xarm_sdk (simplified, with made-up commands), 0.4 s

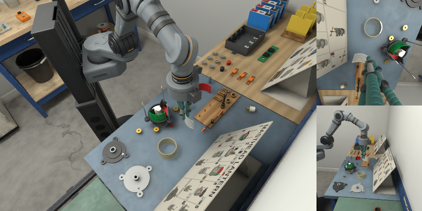R 327 -457 1017, 0 -1 -100, -99 17 -1, 7. Base. Camera 193 -894 1667, 6 62 -78, 96 -25 -12
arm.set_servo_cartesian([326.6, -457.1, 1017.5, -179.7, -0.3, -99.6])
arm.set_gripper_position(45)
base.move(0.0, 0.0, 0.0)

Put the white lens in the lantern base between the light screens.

arm.set_servo_cartesian([293.3, -405.7, 1077.4, -180.1, -0.1, -131.7])
arm.set_gripper_position(0)
base.move(-0.1, -0.1, 0.0)
